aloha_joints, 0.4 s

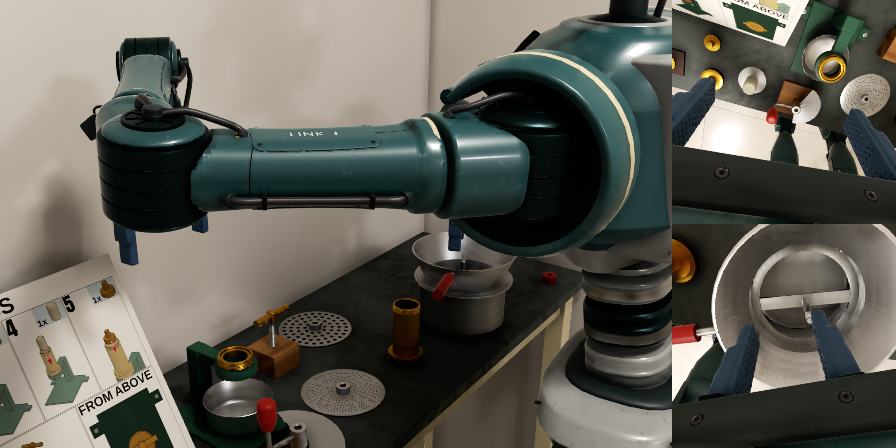R joints 34 69 -49 124 68 -89 29, 345 -303 165, 0 0 -100, 33 -94 0, 46. L joints 93 48 -86 96 -87 96 -132, 486 238 322, 0 0 -100, 0 -100 0, 110. Torso joints 508. Base. Camera -181 873 680, 51 -78 -36, -84 -55 -1
[1.625, 0.839, -1.497, 1.672, -1.523, 1.681, -2.303, 1.00, 0.587, 1.201, -0.850, 2.159, 1.188, -1.557, 0.500, 0.41, 0.508, 0.000, 0.000, 0.000]

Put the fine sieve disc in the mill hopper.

[1.624, 0.839, -1.497, 1.673, -1.523, 1.680, -2.303, 1.00, 0.726, 0.857, -0.964, 2.136, 1.082, -1.762, 0.708, 0.41, 0.508, 0.000, 0.000, 0.000]
